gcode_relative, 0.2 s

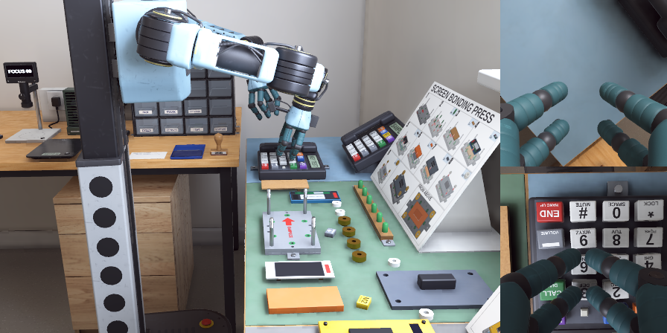R 382 14 63, -30 5 -95, 13 99 1, 2, tips 19 -9 131, 19 9 131, -19 10 131, -19 -9 132. L 374 286 112, 21 -23 -95, -74 -68 0, 25, tips 19 20 131, 19 -21 131, -19 -21 131, -19 20 131. Base. Camera 110 -1344 501, 12 94 -33, 99 -13 -2

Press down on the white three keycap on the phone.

T1 G91 G1 X0.3 Y1.3 Z-9.2 A0.0 B0.0 C0.0 S2.3
T2 G91 G1 X-0.1 Y0.5 Z-0.1
